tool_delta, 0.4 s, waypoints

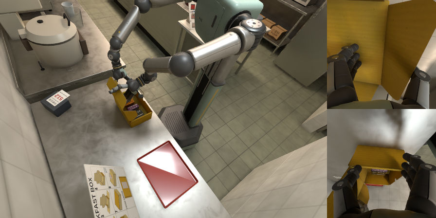R -150 892 770, 28 87 -40, 72 9 69, 97, tips 0 -58 145, 23 56 146, 0 56 146, -23 57 147. L -159 759 591, -78 35 -52, -30 -94 -18, 104, tips 0 61 145, 23 -60 147, 0 -61 148, -23 -58 148. Base. Camera 1780, 12 81 57, 99 -15 0

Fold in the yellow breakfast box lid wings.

R506503515499503499486t500507501i500500499m500500500r500484502 L501493508500500500516t500513497i500495499m500497499r500494498 B501500500
